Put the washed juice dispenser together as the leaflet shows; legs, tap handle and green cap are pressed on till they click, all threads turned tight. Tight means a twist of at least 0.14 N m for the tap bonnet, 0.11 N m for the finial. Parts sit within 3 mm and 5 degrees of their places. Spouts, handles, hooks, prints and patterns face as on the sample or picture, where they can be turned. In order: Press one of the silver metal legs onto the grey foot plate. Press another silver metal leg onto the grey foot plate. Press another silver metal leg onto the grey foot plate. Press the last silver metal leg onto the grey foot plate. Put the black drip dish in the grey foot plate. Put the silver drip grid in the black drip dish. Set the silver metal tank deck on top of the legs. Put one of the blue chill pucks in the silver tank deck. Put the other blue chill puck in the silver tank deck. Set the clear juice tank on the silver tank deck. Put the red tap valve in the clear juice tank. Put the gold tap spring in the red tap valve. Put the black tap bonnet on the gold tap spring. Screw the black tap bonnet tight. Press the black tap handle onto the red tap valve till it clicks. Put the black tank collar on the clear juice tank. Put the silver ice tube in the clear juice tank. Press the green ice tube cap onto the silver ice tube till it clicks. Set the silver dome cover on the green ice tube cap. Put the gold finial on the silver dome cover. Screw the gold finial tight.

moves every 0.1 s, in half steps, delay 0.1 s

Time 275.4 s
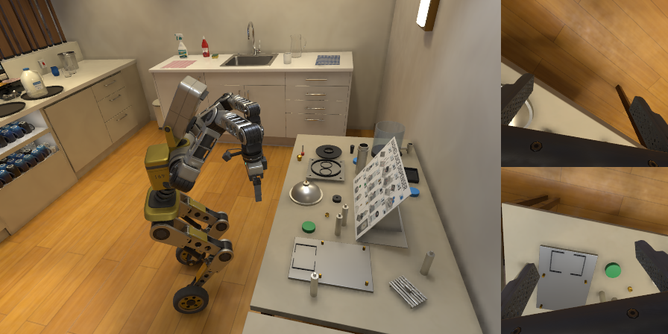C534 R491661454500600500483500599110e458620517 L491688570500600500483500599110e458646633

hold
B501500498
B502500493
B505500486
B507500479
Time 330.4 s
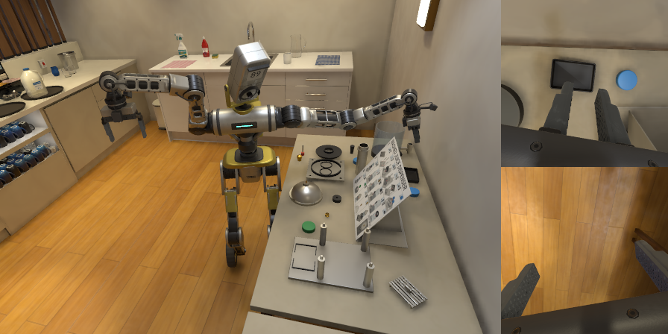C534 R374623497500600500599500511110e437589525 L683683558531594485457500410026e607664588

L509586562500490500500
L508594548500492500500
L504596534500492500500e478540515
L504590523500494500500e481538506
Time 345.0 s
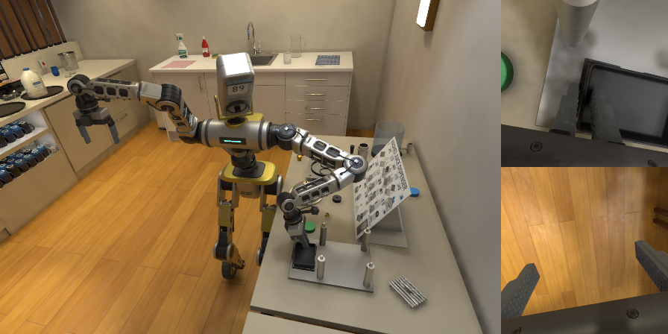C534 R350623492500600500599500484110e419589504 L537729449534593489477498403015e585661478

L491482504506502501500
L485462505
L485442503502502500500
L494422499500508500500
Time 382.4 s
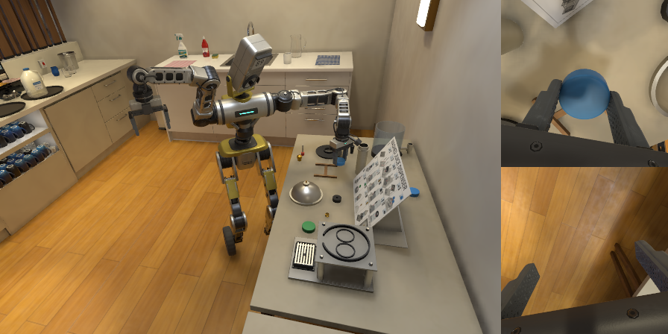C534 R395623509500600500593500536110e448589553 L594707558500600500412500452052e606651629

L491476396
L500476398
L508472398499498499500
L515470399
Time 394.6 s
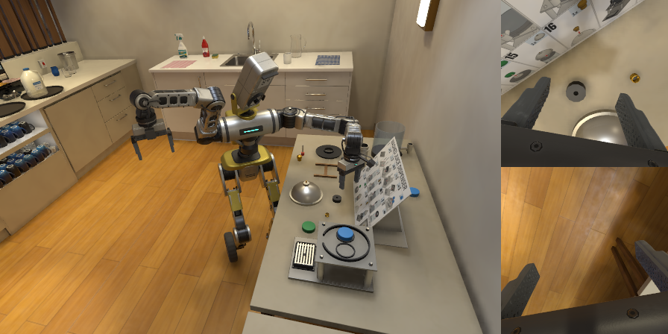C534 R399639489500600500594500535110e453604532 L591701508502600497413500451076e607667577

L508434579487508493500
L509444587484508493500
L510452592484510493500
L513458594484510493500
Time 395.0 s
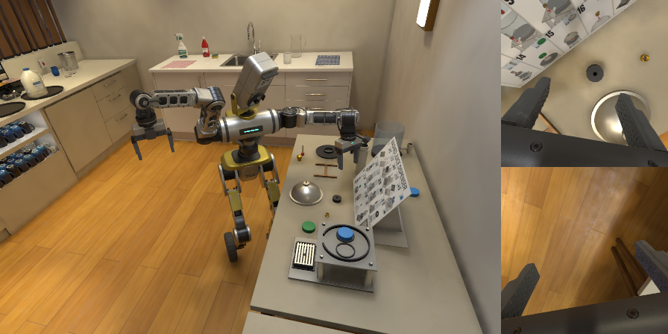C534 R399639489500600500594500535110e453604532 L593686524507599486410500456076e611662594

L516464597483510492500
L520468598483510492500
L527472597481510494500e457488646
L534478595481510494500e440502646
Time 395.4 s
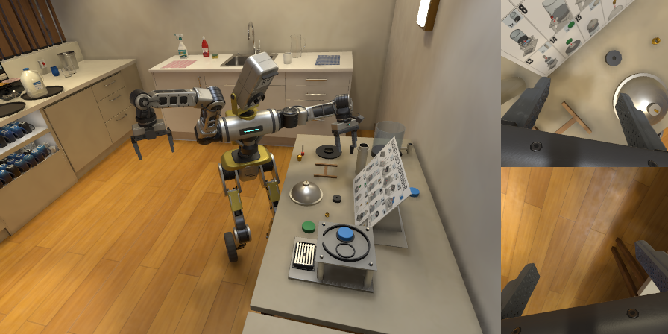C534 R399639489500600500594500535110e453604532 L597678545512595472407500463076e609658622

L545486592481510494500e427512631
L557492586481510494500e423526614
L570500574481510494500e428532583
L584508559483510495500e447536554
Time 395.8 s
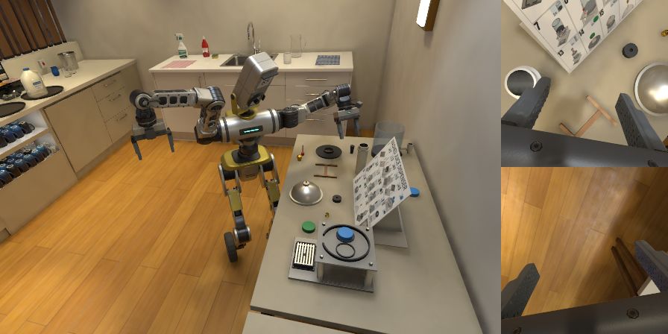C534 R399639489500600500594500535110e453604532 L607674565514589457405500470076e594661651

L595516534483510495500
L601524509483508495500
L601532485486508495500
L598536468486508495500
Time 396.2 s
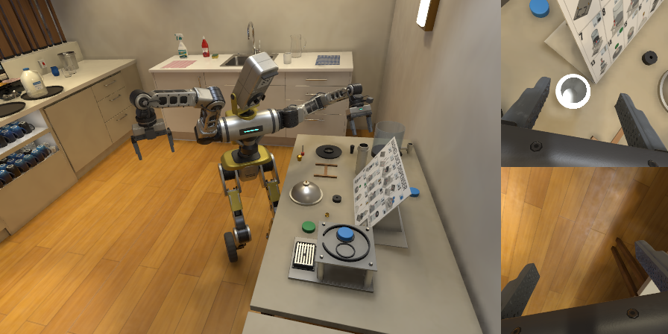C534 R399639489500600500594500535110e453604532 L627678574513582444403499477076e586667658

L590540453487508496500e540510458
L584542445487506496500
L580546438487506496500
R500500500 L574548435489506498500
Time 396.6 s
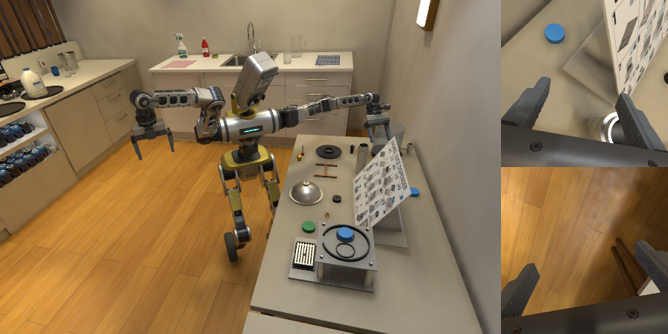C534 R399638489500600500594500535110e453604532 L647686565511575435401500483076e594668650

L568552430489504498500
L563556427490504496500
L556562429491504497500
L549568430493504499500
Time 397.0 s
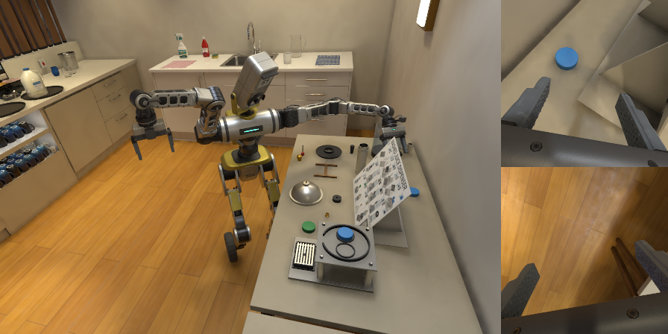C534 R399638489500600500594500535110e453604532 L662698551509569428401500487076e603667637

L540572436493504499500
L532574445
L523566461497502497500
L512554473
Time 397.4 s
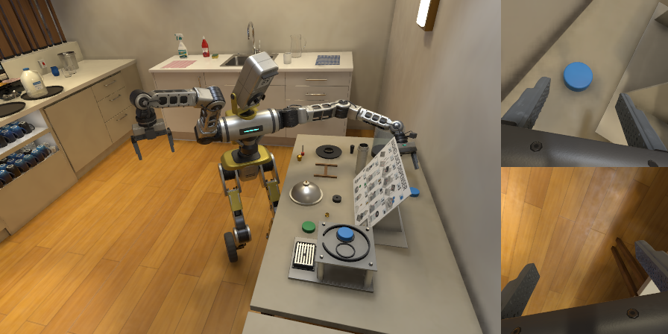C534 R399638489500600500594500535110e453604532 L672713538508566425401499489076e610663620

L505538483499500499500
L501524490
L498512496
L499504499
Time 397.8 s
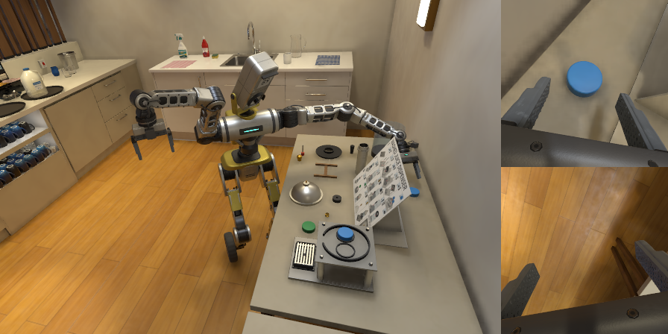C534 R399638489500600500594500535110e453604532 L674722534508564424401501490076e611663612

hold
hold
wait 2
L499500499
L497500497
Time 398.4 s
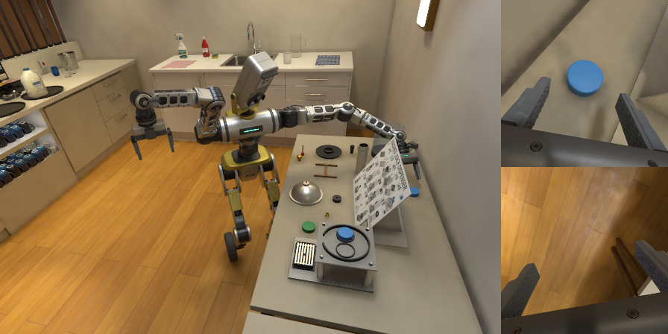C534 R399638489500600500594500535110e453604532 L673723534508565424401501490076e611663611

hold
hold
hold
L503504494499500501500
L502512486
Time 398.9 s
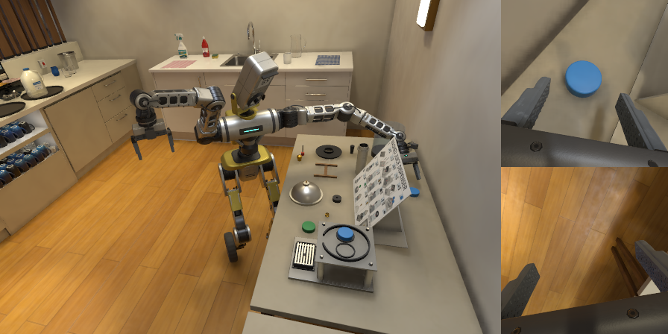C534 R399638489500600500594500535110e453604532 L673723534508565424401501490076e611663612

L501522476
L505528469
L505530466
L503528467
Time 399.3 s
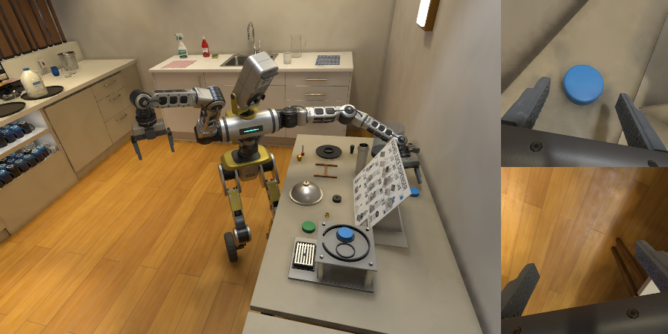C534 R399638489500600500594500535110e453604532 L674727529508564424401500490076e611665604

L502520477
L502512486
L501504493
hold
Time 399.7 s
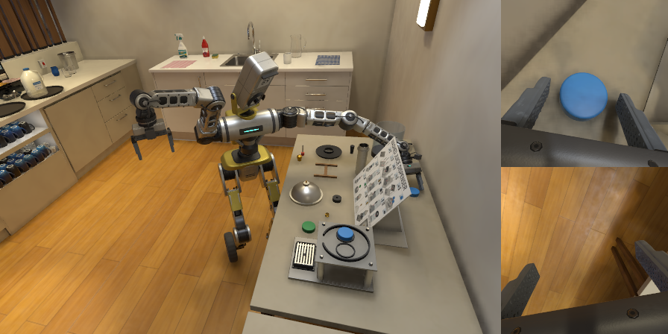C534 R399638489500600500594500535110e453604532 L674731524508564424401500490076e611668596

hold
L499502501500500500460
L499502501500500500460
L500500500500500500460
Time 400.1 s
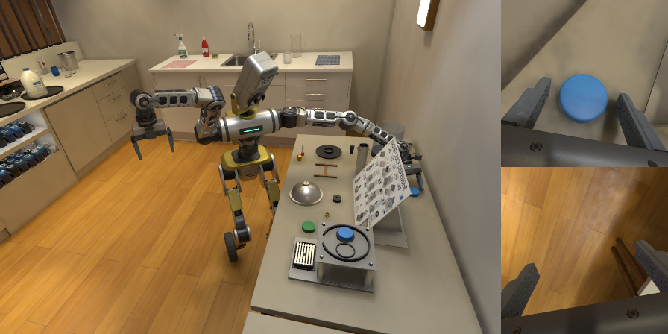C534 R399638489500600500594500535110e453604532 L674732523508564424401500490061e611669596

L500500500500500500490
L500500500500500500490
L500500500500500500490
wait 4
L500490500
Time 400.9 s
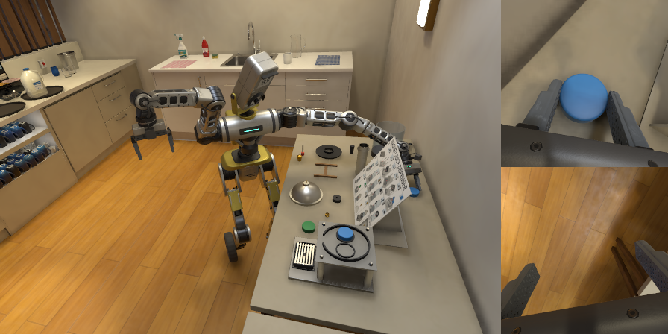C534 R399638489500600500594500535110e453604532 L674732523508564424401500490051e611669596

L500476500
L501456501
L501436501
L500416500
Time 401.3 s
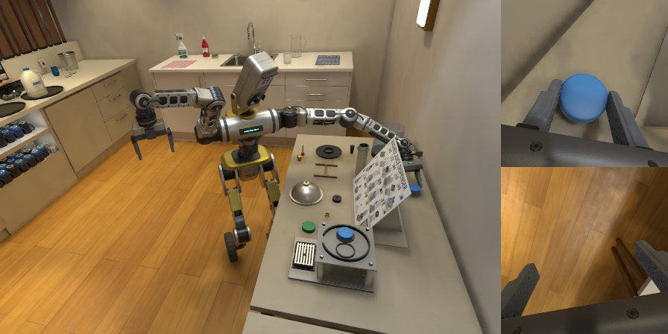C534 R399638489500600500594500535110e453604532 L674725523508564424401500490051e611666599

L499404499
L498398496
L498394496500498500500
L498392493
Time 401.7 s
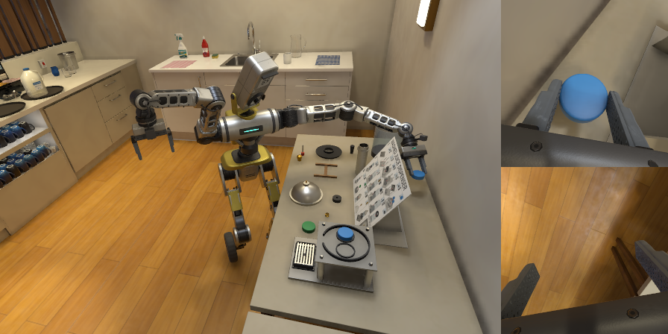C534 R399638489500600500594500535110e453604532 L674703523508564424401500490051e611659606

L497392492500498500500
L495392487
L494392483500498500500
L491394480
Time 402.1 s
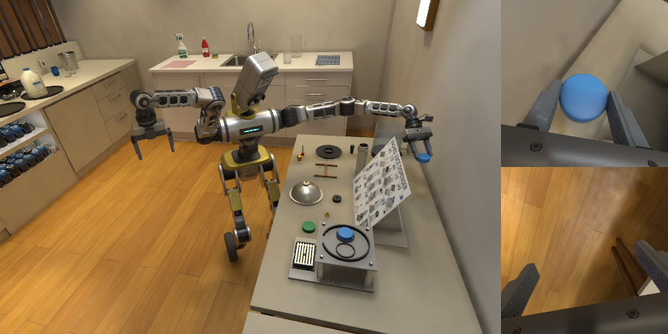C534 R399638489500600500594500535110e453604532 L673679521509564424401500488051e611654606

L488396478500498500500
L483398471500498500500
L480402462500498500500
L474408454500496500500
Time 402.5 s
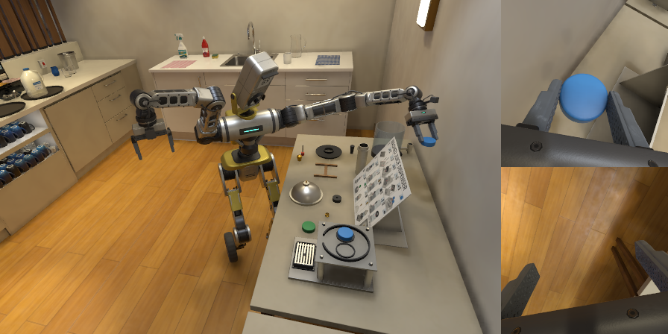C534 R399638489500600500594500535110e453604532 L670657515510564424401499487051e610645599

L467416444
L457428435499498499500
L449444425499498499500
L444462420500496500500
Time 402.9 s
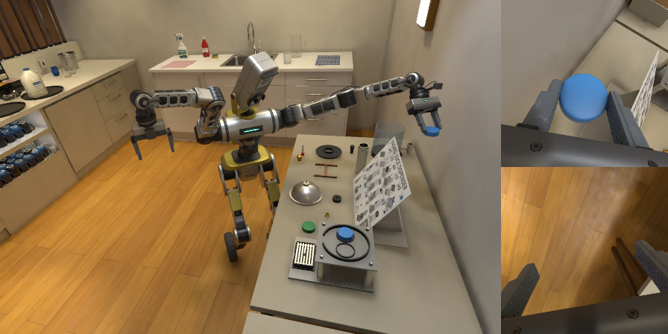C534 R399639489500600500594500535110e453604532 L662639502512564424401500485051e605634586

L438478417
L435492417500498500500
L432504417499498499500e482488475
L429512420499498499500
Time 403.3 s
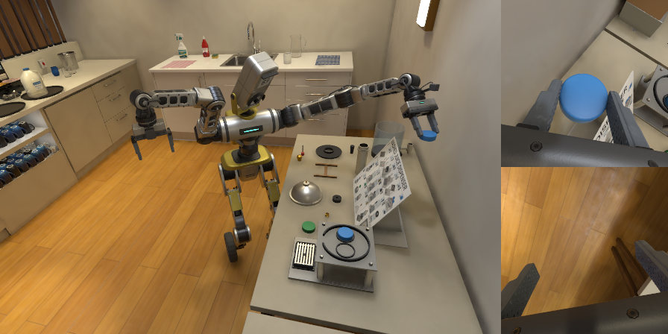C534 R399638489500600500594500535110e453604532 L648635484513565425402500482051e600630577

L428516425500496500500
L428522425
L427526426500498500500
L425530427
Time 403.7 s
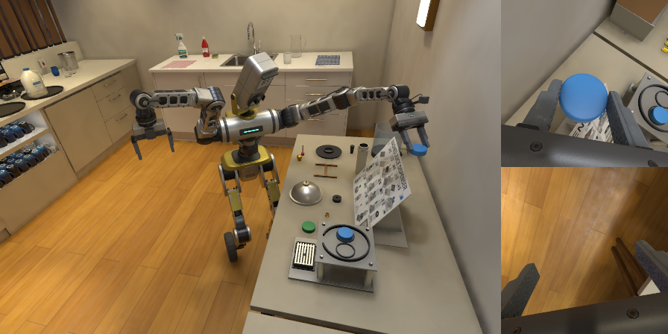C534 R399638489500600500594500535110e453604532 L632640467515565425402500480051e595628571

L426530430500498500500
L424532432500496500500
L424534435
L423536436499498499500
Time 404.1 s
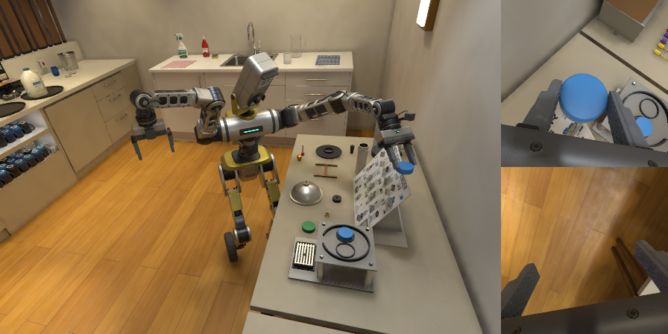C534 R399638489500600500594500535110e453604532 L615647452517565426402500478051e589628562

L422536438
L419538440500498500500
L420540442500496500500
L420542445
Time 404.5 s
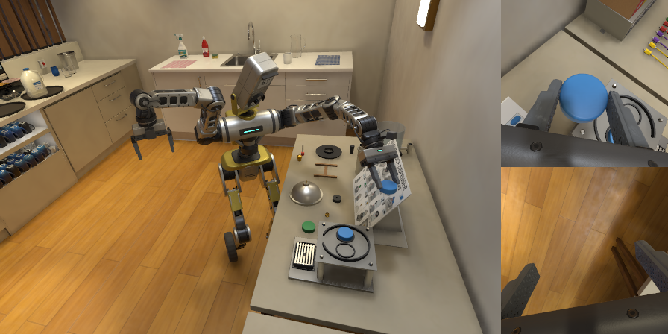C534 R399638489500600500594500535110e453604532 L598655438518564426403500476051e580630551

L419544446499498501500
L421550450
L422556454500498500500
L428566460
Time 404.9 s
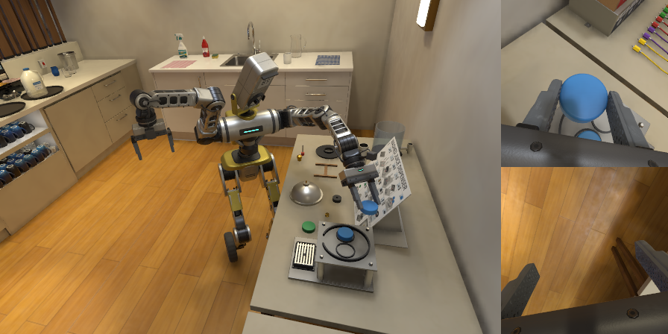C534 R399638489500600500594500535110e453604532 L580666426519564426403500475051e568636540

L435574467500498500500
L450580475
L464582483
L480572492499498499500
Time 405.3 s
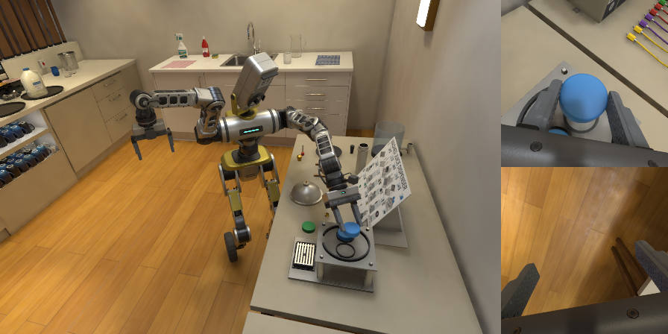C534 R399639489500600500594500535110e453604532 L567682420520564426404500474051e557645533

L490558496
L496538499500500500500
L497524500
L500510500
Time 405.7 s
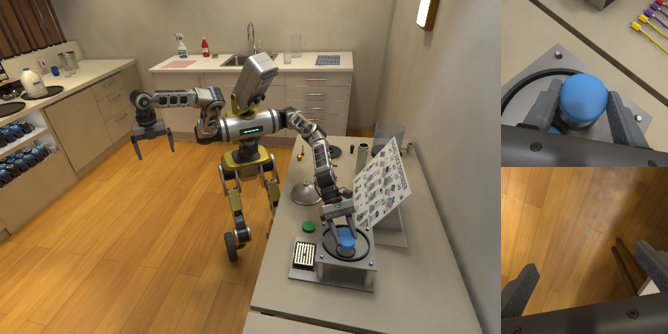C534 R399638489500600500594500535110e453604532 L565694419521564426404500473051e556651531

hold
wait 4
L501500501
hold
hold
